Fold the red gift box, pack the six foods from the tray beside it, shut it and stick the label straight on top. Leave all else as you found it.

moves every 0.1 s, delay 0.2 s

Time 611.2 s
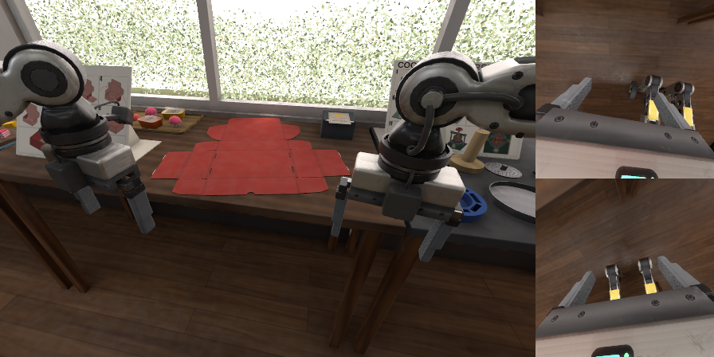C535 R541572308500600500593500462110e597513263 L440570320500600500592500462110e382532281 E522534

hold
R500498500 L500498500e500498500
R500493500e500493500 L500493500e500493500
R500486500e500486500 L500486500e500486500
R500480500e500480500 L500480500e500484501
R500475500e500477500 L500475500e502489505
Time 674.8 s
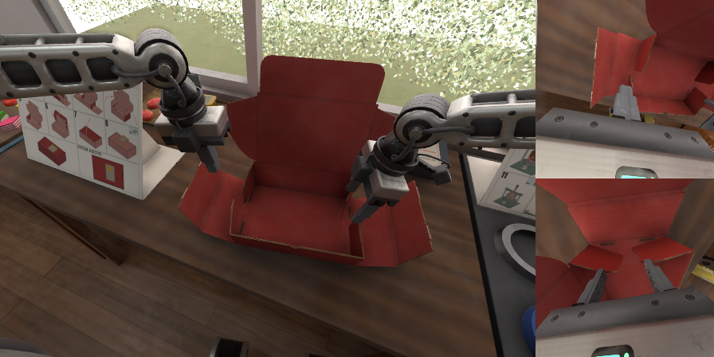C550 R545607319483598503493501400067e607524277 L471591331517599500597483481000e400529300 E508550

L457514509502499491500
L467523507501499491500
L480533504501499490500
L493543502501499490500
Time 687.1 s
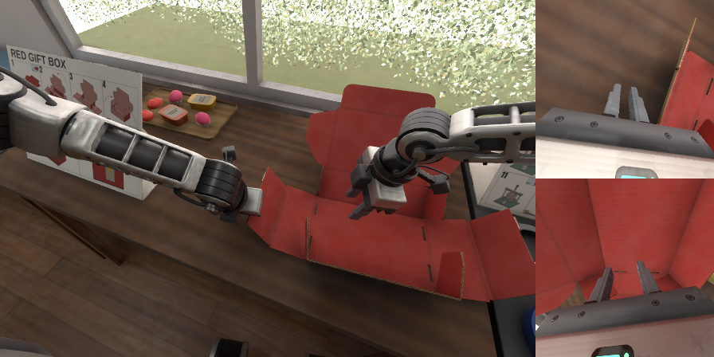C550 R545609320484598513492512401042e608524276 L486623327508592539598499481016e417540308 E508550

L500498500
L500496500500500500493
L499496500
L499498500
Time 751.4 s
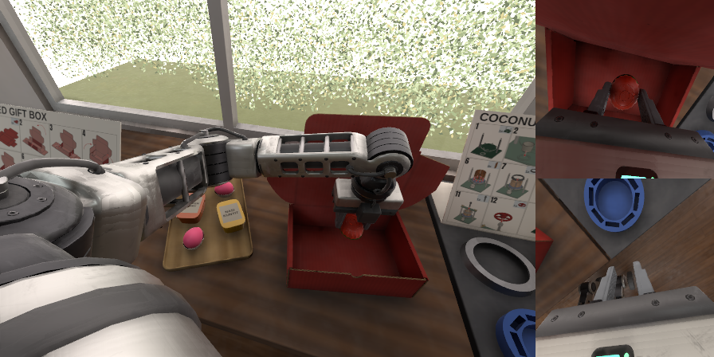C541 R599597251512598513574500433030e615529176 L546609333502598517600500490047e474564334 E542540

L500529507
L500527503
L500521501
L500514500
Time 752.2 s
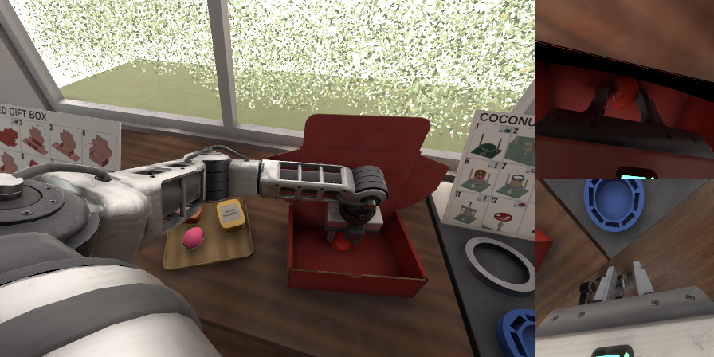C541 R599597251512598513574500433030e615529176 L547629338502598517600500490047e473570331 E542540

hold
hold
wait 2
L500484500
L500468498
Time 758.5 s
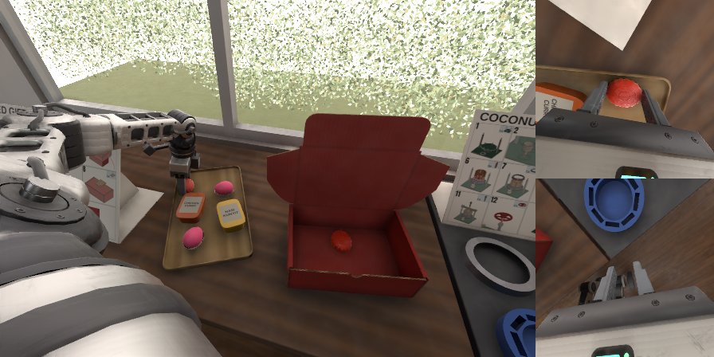C541 R599597250512598513574500433030e615528176 L435628387482598499495500600059e418549326 E542540

L511475490500509500500
L516485484500514500500
L520491480500517499500
L522495478499518500500
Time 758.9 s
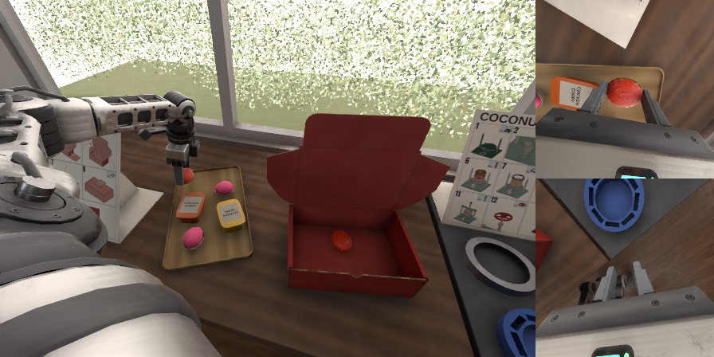C541 R599597250512598513574500433030e615528176 L439615384482598501504499600059e413543324 E542540

L523496478499518500500
L523497478500518500500
L523497478500518500500
L522496478499518500500
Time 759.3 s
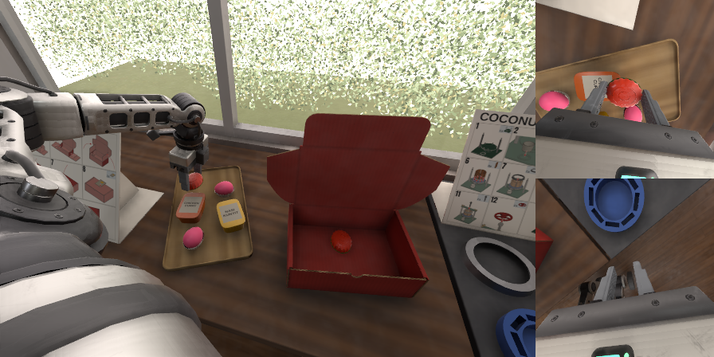C541 R599597250512598513574500433030e615529176 L448613375483598506531500595059e410539322 E542540

L522496478499518500500
L523496478500518499500
L523497478500518500500
L522497478500518500500
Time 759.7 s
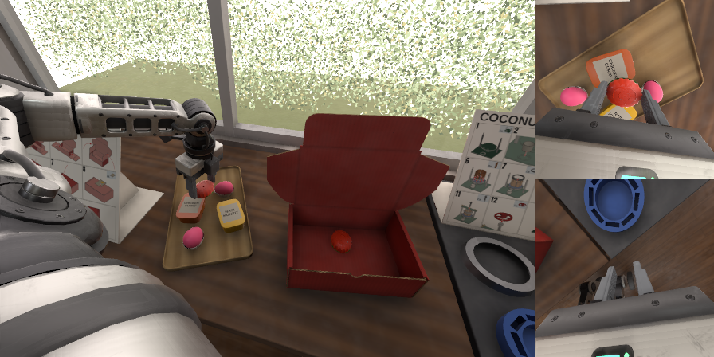C541 R599597251512598513574500433030e615529176 L458611365485598510556500583059e409537321 E542540

L523496478499518500500
L523496478499518500500
L524496478500518500500
L523496477500518500500
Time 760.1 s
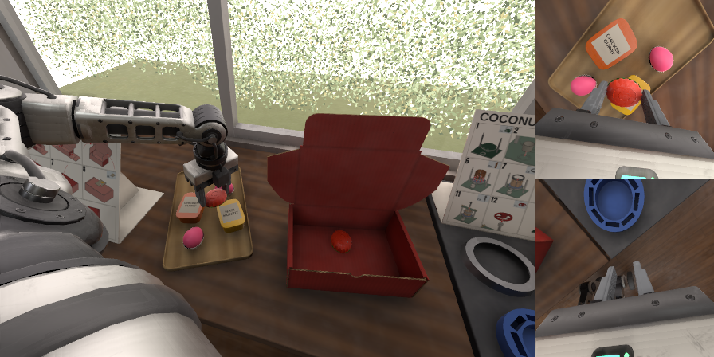C541 R599597251512598513574500433030e615529176 L468609355489598513576500565059e409538321 E542540

L524496476500518500500
L527497476500518500500e511509509
L530497476499518499500e517512511
L532496478500518500500
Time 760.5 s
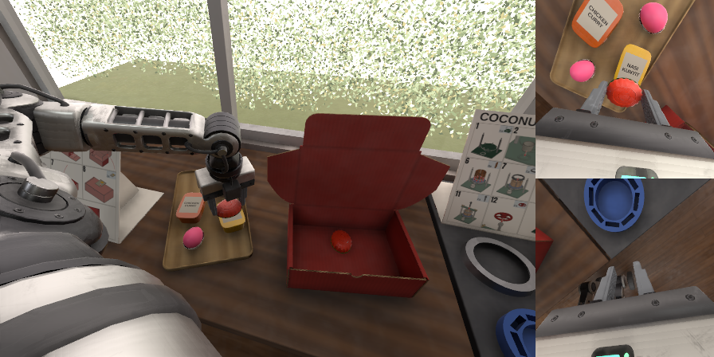C541 R599597251512598513574500433030e615529176 L478608345493598516591500541059e412541323 E542540

L533498479500517500500
L535498483500513500500
L537499485499509500500
L542500486500507500500
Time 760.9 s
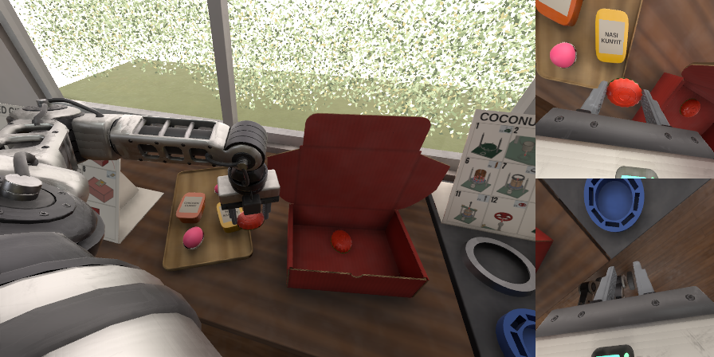C541 R599597251512598513574500433030e615528176 L492606336497598517599500517059e420548328 E542540

L547500486500507500500
L551500486500507500500
L553500486500507499500
L553500486500507499500
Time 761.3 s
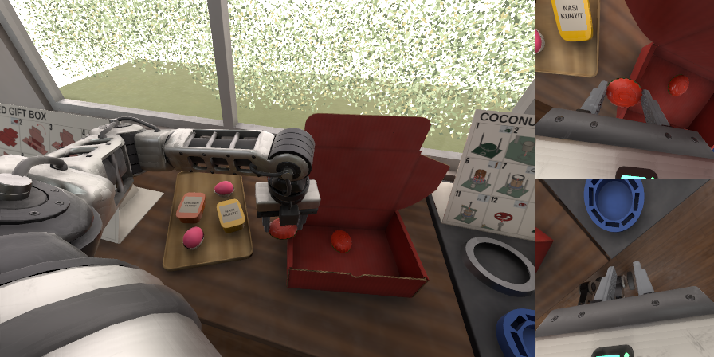C541 R599597251512598513574500433030e615528176 L511606329499599517600500505059e438559334 E542540

L551500486500506499500e553500502
L546499487500506499500e547494501
L539499489500505500500
L528500492500504500500
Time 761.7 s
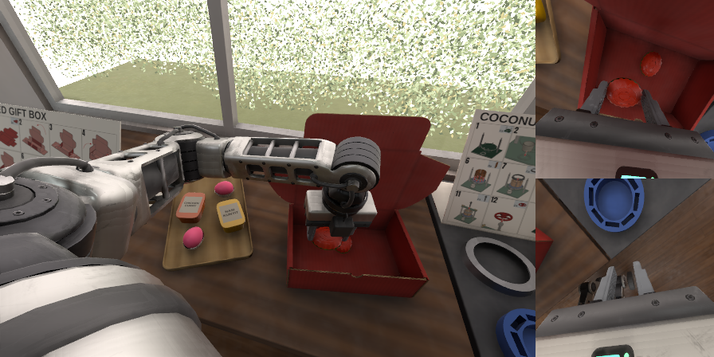C541 R599597251512598513574500433030e615528176 L534606323501599517600500496059e462563335 E542540

L518500495
L509500498500501499500
hold
hold
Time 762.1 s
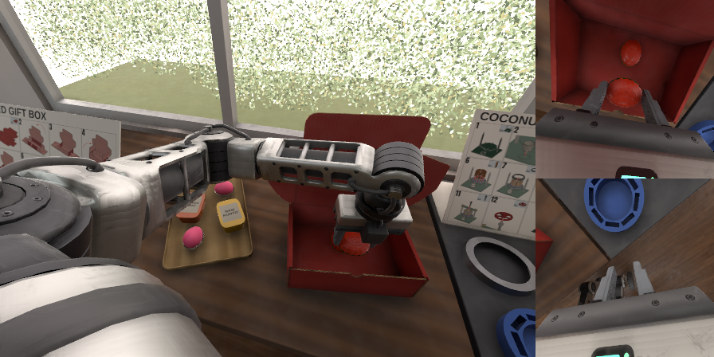C541 R599597251512598513574500433030e615528176 L545606320501599517600500491059e476562334 E542540

hold
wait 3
L500514500
L500529500
L500534500
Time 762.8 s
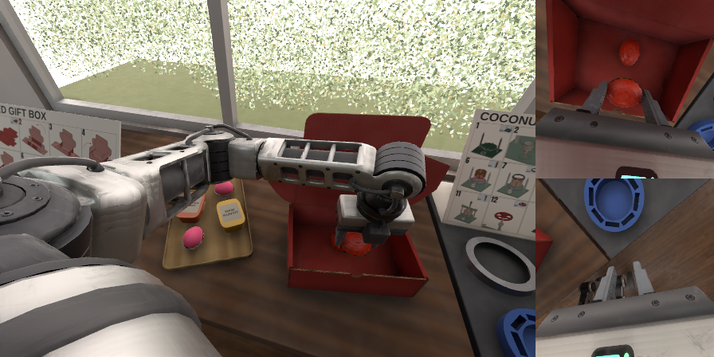C541 R599597251512598513574500433030e615528176 L545606320502599517600500490059e476562334 E542540

L500532500
L500530500
L500526500
L500519499
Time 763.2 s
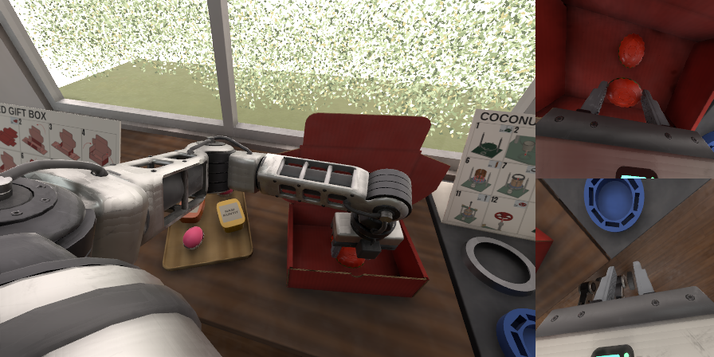C541 R599597251512598513574500433030e615528176 L545619320502599517600500491059e475567332 E542540

L500513500
L500506500
L500502500500500500514
L500500500500500500507
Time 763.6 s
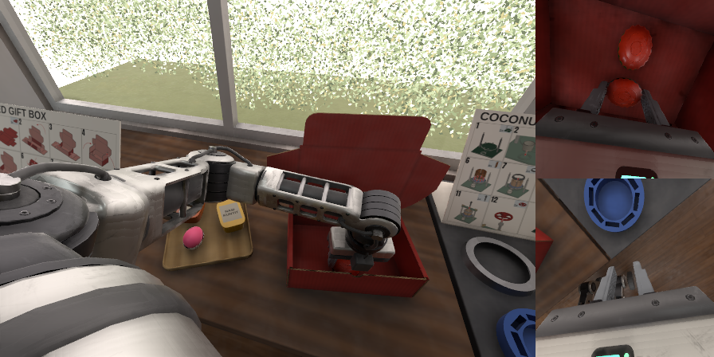C541 R599597251512598513574500433030e615528176 L545628320502599517600500491059e474570331 E542540

hold
hold
hold
hold
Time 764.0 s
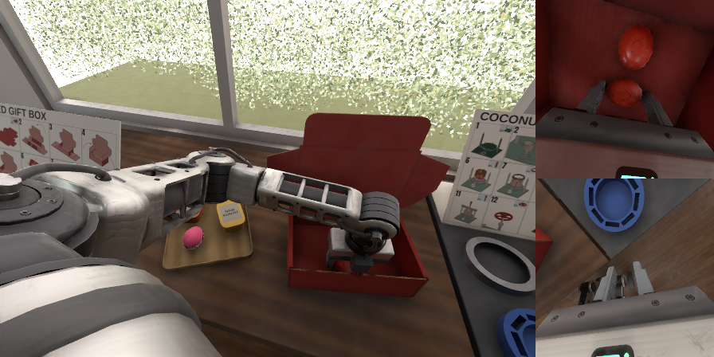C541 R599597251512598513574500433030e615528176 L545629320502599517600500490066e474570330 E542540

L500484500
L500467500
L500457500
L497457500
L484464498500498500500
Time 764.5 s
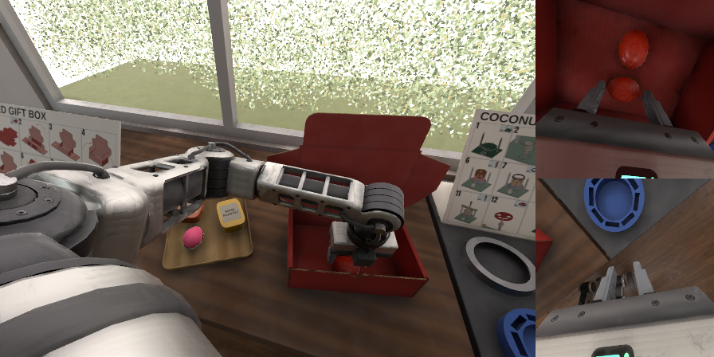C541 R599597251512598513574500433030e615528176 L545622320502599517600499491066e475568332 E542540

L469475496500496500504
L457485495500494501500
L450491494500493501504e459484508
L447493494499493501500e454481506
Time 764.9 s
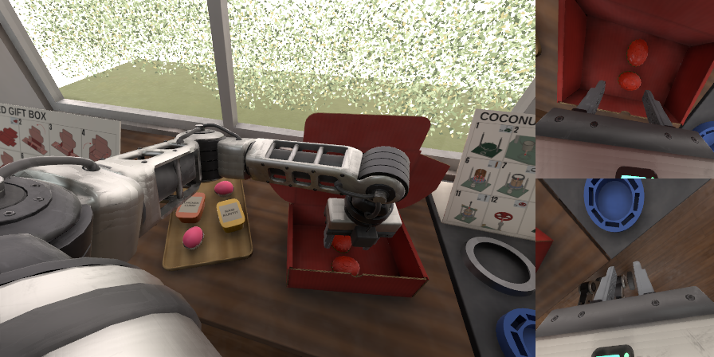C541 R599597251511598513574500433030e615528176 L538606319502598517600499493070e470562335 E542540

L447493495499493500505
L447495499499492500500
L447497505499492501506
L450501514500492501500
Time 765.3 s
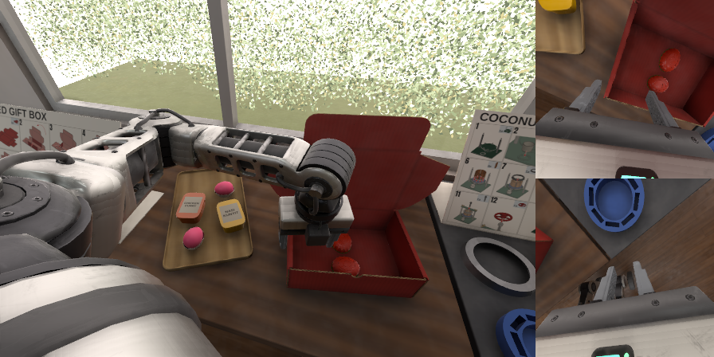C541 R599597251511598513574500433030e615529176 L516603317500598517600499503079e451556338 E542540

L454504523500492501500
L461508532500492501500
L467510539500492500500
L473512543500492500500
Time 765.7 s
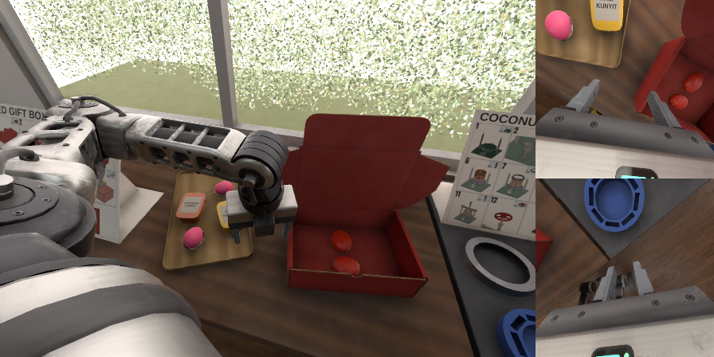C541 R599597251511598513574500433030e615529176 L495603323498599517599500515085e426548332 E542540

L476513544500493500503
L480513541500494500500
L484511535501495500500
L489508525501496501500
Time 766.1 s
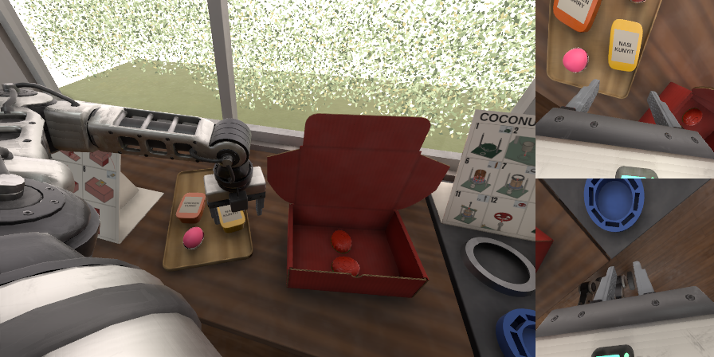C541 R599597251511598513574500433030e615529176 L482608341496599516596500527088e414541325 E542540

L493505516
L496502507500499500500
hold
L500500500
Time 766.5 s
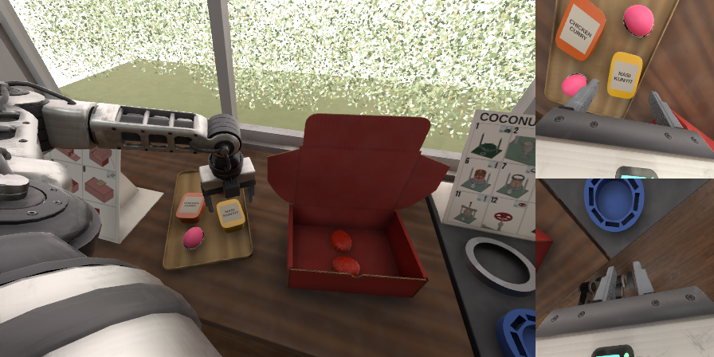C541 R599597250512598513574500433030e615529176 L477611353494599516595500532088e413541324 E542540

hold
hold
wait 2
L499510503
L498519505
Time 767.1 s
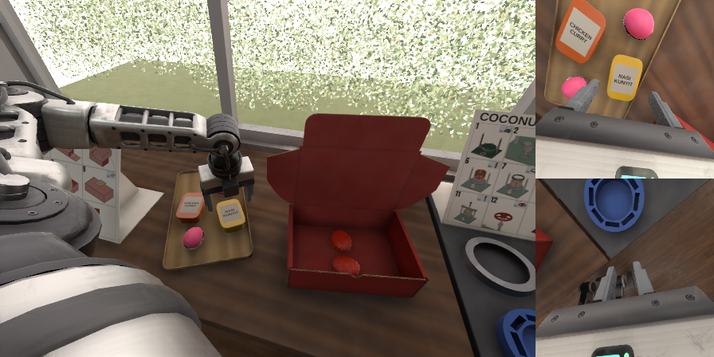C541 R599597251512598513574500433030e615529176 L477612353494599516594500533088e413540324 E542540

L497521505
L498520503
L500519501
L500516501
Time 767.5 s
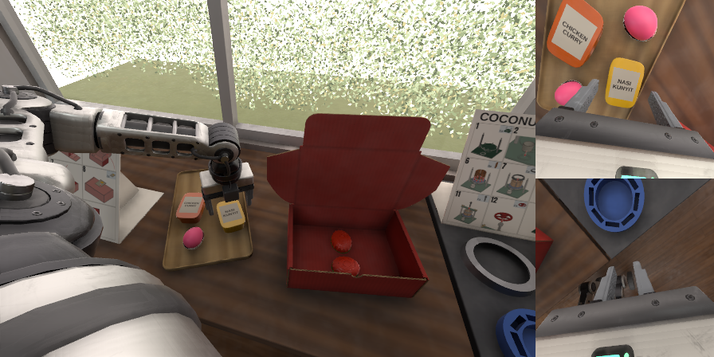C541 R599597250512598513574500433030e615529176 L476618355494599516594500533088e413542324 E542540

L500509501
hold
hold
L500500499500500500473
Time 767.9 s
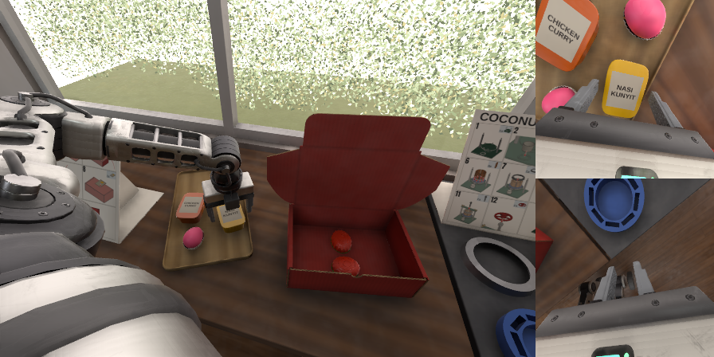C541 R599597251512598513574500433030e615529176 L476624355494599516594500533088e415544325 E542540

hold
hold
hold
hold
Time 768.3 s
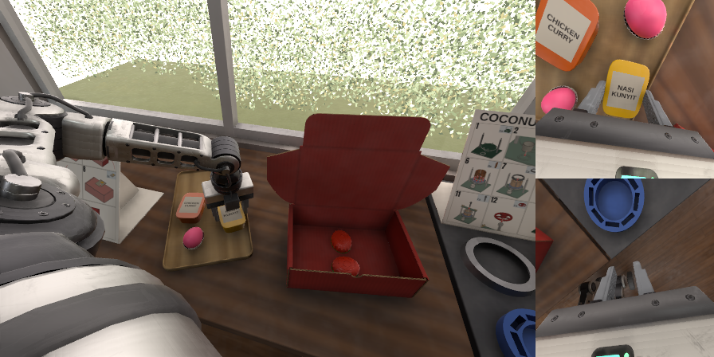C541 R599597251512598513574500433030e615529176 L476624355494599516595500533064e415544325 E542540

L500500500500500500494
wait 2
L500482500
L501464497
L504459489500502500500
L509466480500504500500
L515474472500505500500
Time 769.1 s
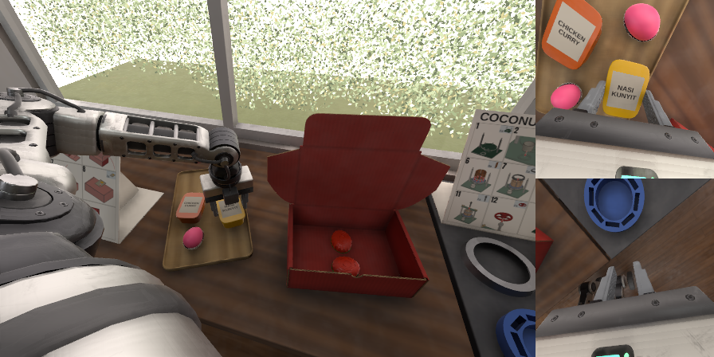C541 R599597250512598513574500433030e615529176 L476617354494599516594500533065e413542324 E542540

L521480467500506500500
L530486471500506500500
L539491478500506500500e533515521
L548495485500506500500e545518525
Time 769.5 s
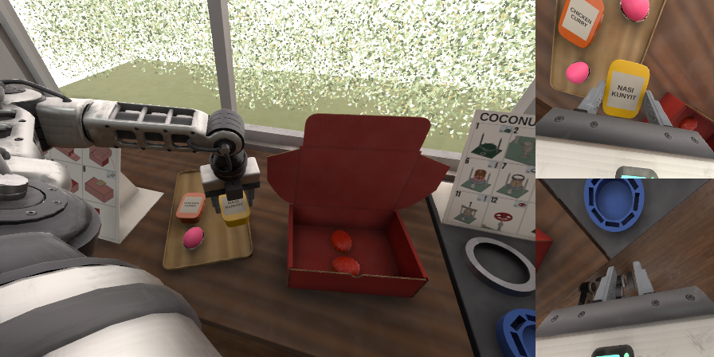C541 R599597251512598513574500433030e615529176 L482605343496598517597500526065e413541325 E542540

L554497491500507500500e552523523
L555500493500507500500e555521519
L554500494500507500500
L554499495500507499500
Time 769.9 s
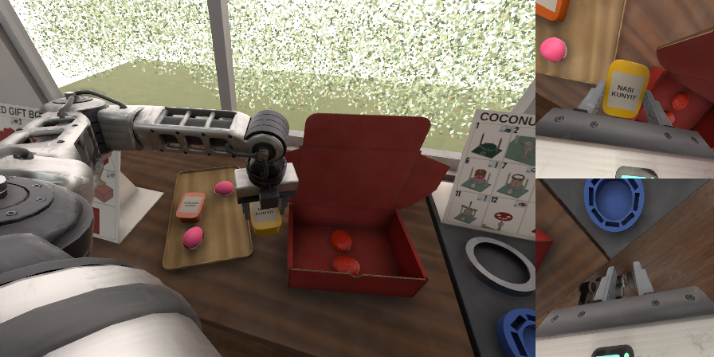C541 R599597251512598513574500433030e615528176 L502602336497598517599500516065e431549334 E542540

L554499495500506499500
L554500495500506499500
L554500495500507500500
L554500495500507500500
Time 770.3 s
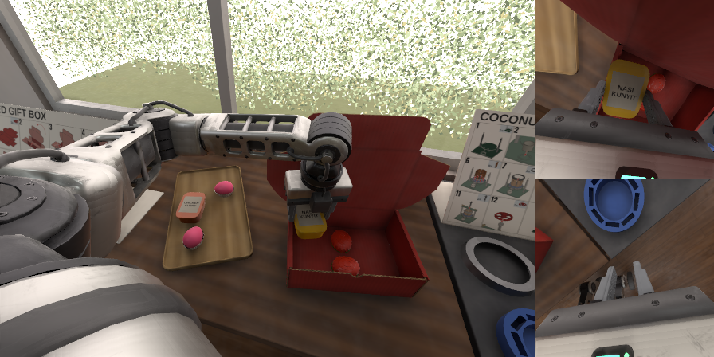C541 R599597251512598513574500433030e615528176 L525602333499599517600500506065e455554338 E542540

L552500495500507499500
L547499495501506499500
L540499496501505499500
L529499498500504499500
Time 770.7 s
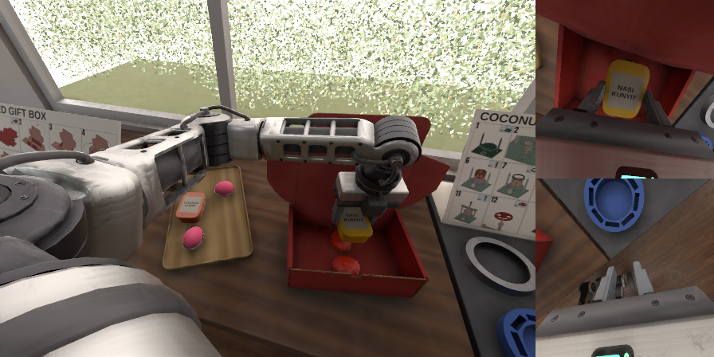C541 R599597251512598513574500433030e615528176 L548602331500599517600501496065e478555336 E542540

L518500499
L509500500
hold
hold
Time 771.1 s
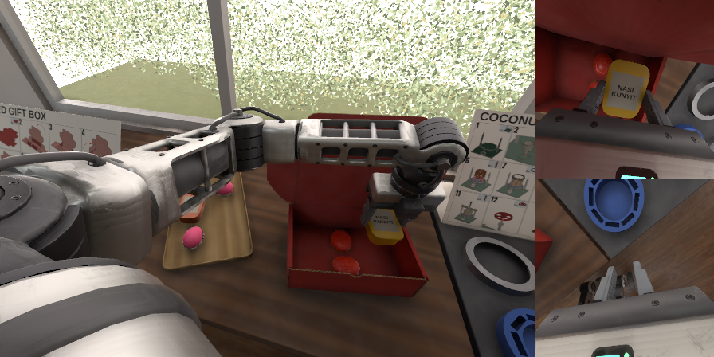C541 R599597251512598513574500433030e615528176 L561602330501599517600500491065e490554332 E542540

hold
hold
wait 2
L500514505
L501528510
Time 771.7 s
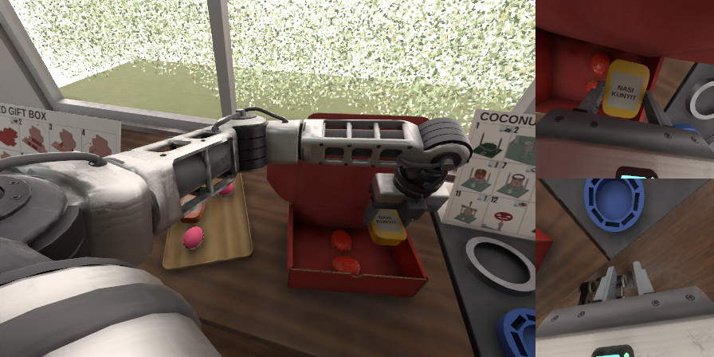C541 R599597251512598513574500433030e615528176 L562602330502599517600500491065e490554332 E542540

L501533511
L501531510
L501529506
L500527503
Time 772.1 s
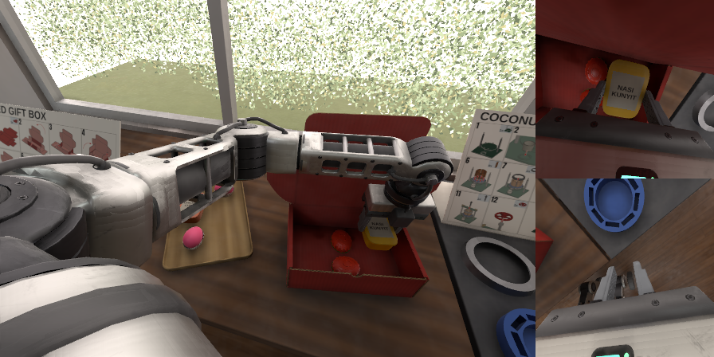C541 R599597250512598513574500433030e615528176 L563613334501599517600500491065e490557331 E542540

L500520501
L500513500
hold
L500502500500501500514
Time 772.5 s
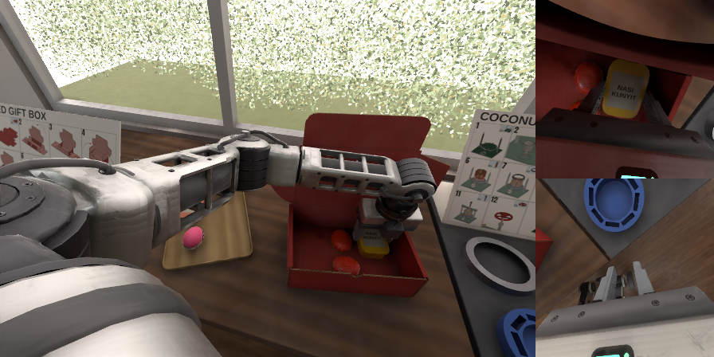C541 R599597250512598513574500433030e615528176 L563624335502599517600500491065e490562329 E542540

L500500500500501500507
hold
hold
hold
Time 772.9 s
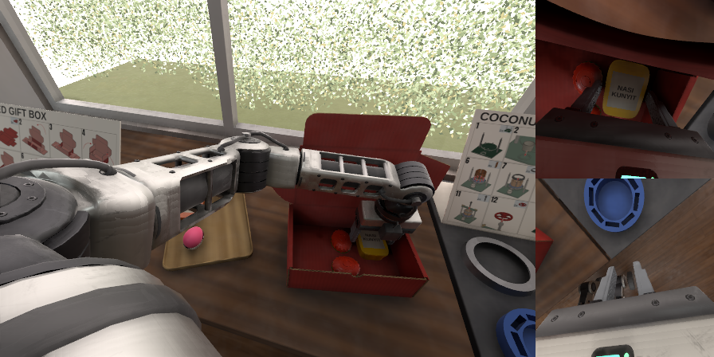C541 R599597251512598513574500433030e615528176 L563625335502599517599500490072e490562329 E542540

hold
L500485500
L500469499
L499459493
L496459488e498488505
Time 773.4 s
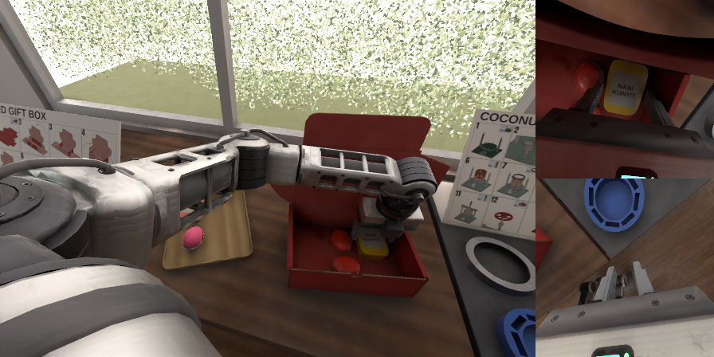C541 R599597250512598513574500433030e615528176 L563620335502598517599500490072e490561329 E542540

L486467489500499500500
L472480493
L459492499
L451501502500500501504
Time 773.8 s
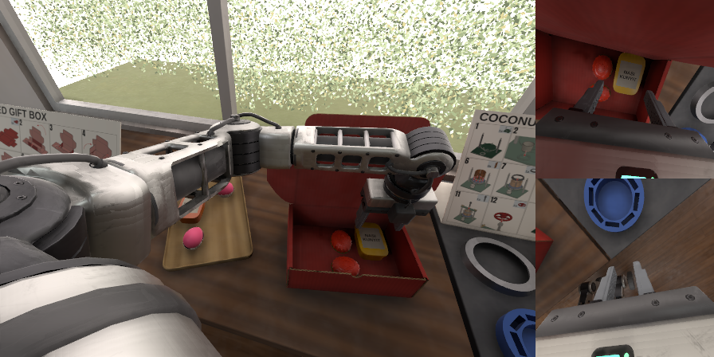C541 R599597251511598513574500433030e615529176 L558605331502598517600499491072e487556333 E542540

L448504503499499501500
L447504503
L447505504
L447505504500499500505
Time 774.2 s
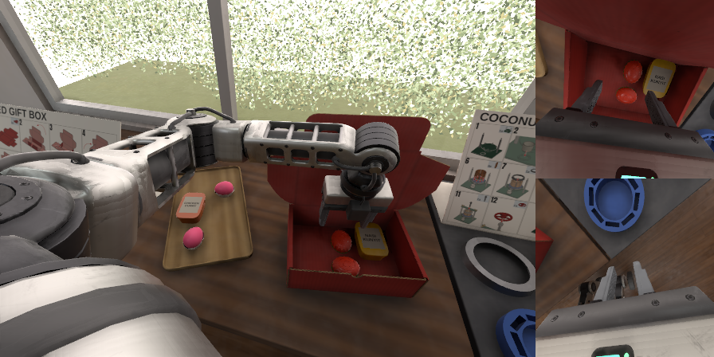C541 R599597251511598513574500433030e615529176 L538605331502598517600499491076e469556337 E542540

L448504505
L448504507
L448504509
L449504511500499501504
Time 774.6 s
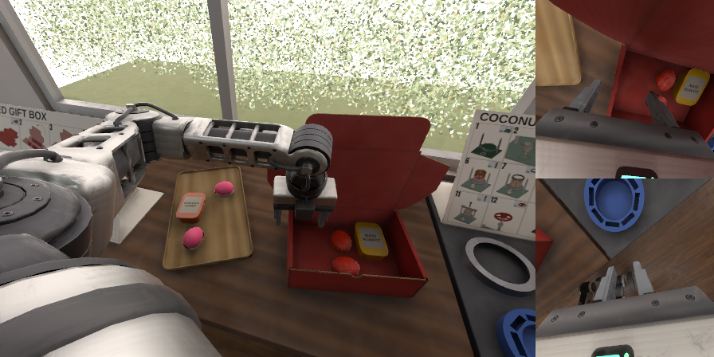C541 R599597251511598513574500433030e615529176 L515606334502598517600499492081e446554337 E542540

L450503513
L450504516
L451504519
L452503521500499500500
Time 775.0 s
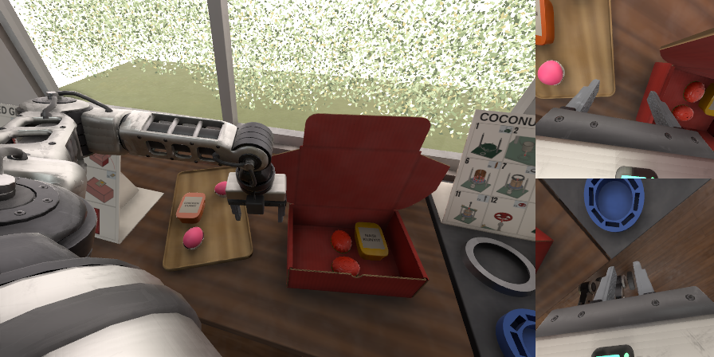C541 R599597251511598513574500433030e615529176 L493608339502598517600500493085e423546330 E542540

L453503523
L453504524500499501503
L453504524
L454504523
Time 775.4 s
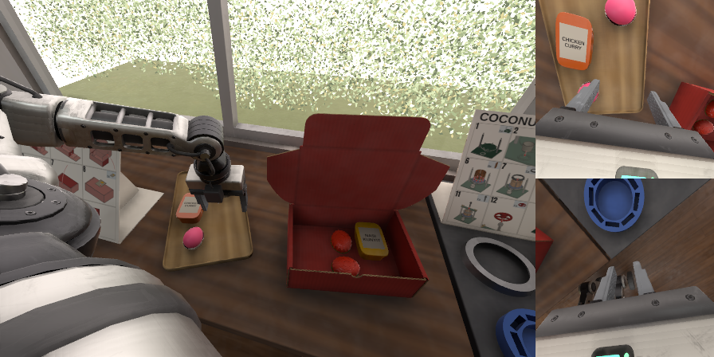C541 R599597251511598513574500433030e615529176 L472610348502598517600499494085e407535319 E542540

L459503521500499500500
L466502518e491493487
L475502513
L484501508
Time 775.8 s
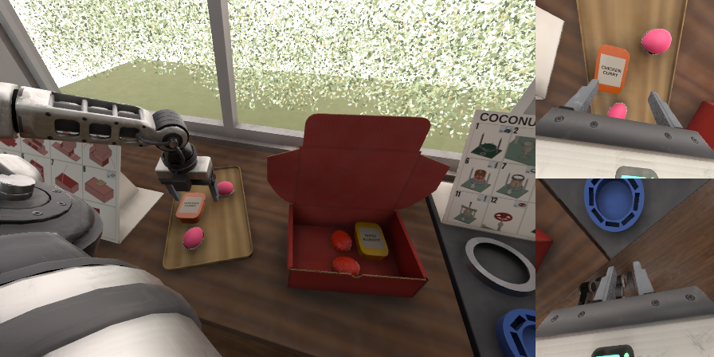C541 R599597251512598513574500433030e615529176 L453611358501599517600500495088e400527311 E542540

L492501504
hold
L500500500
hold
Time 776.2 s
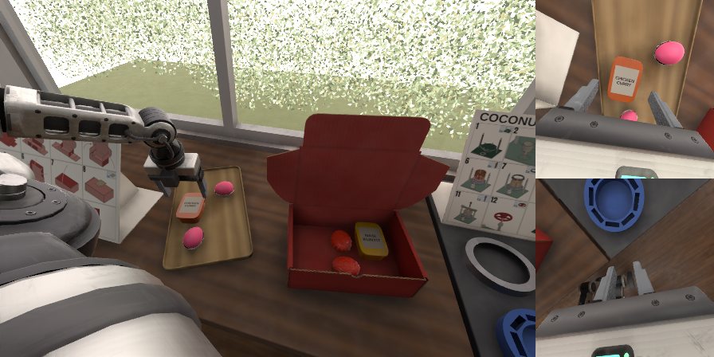C541 R599597251512598513574500433030e615529176 L447612361501599517600500495088e399526308 E542540

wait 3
L500510501
L500519503
L500522503
L501520502
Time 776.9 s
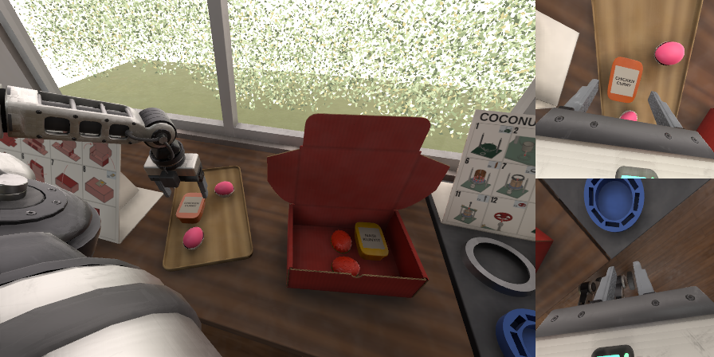C541 R599597251512598513574500433030e615529176 L447613361501599517600500495088e399527309 E542540

L500518501
L500516501
L500510501
hold
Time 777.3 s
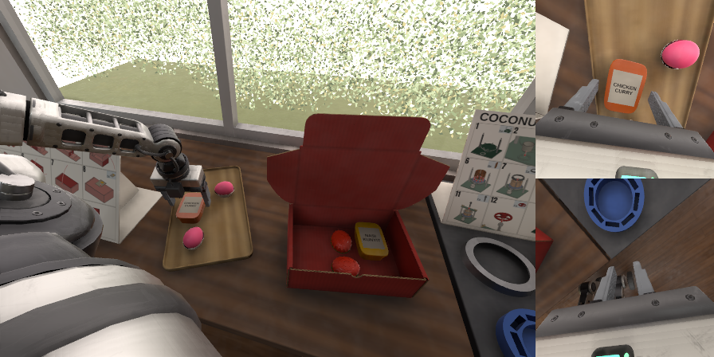C541 R599597251512598513574500433030e615529176 L448622362501599517600500495088e401530312 E542540

hold
L500500500500500500473
L500500500
hold
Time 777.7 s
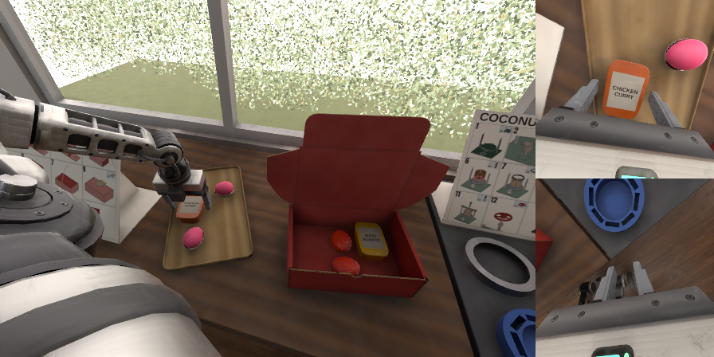C541 R599597251512598513574500433030e615529176 L448625363501599517600500495088e402531313 E542540

hold
hold
L500500500500500500494
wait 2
L500482499
L502465498
L510463494
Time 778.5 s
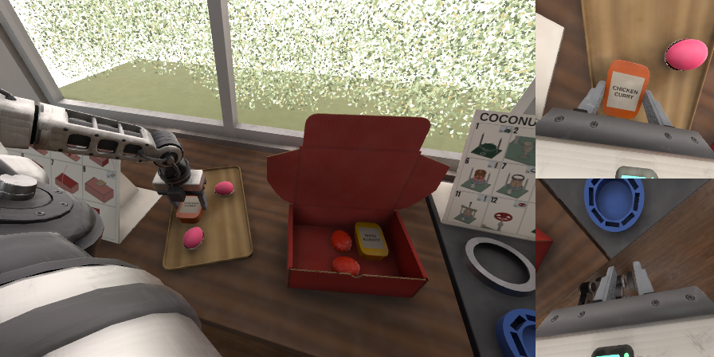C541 R599597251512598513574500433030e615529176 L448625363501599517600500495065e402531313 E542540

L520471488
L531481481500501500500
L539487475
L543490472
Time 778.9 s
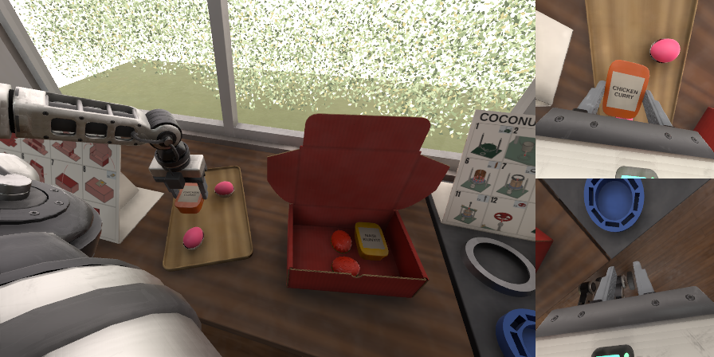C541 R599597250512598513574500433030e615529176 L452611360501599517600500495065e400527310 E542540

L543491472500501500500
L543492473
L544492473
L545493476
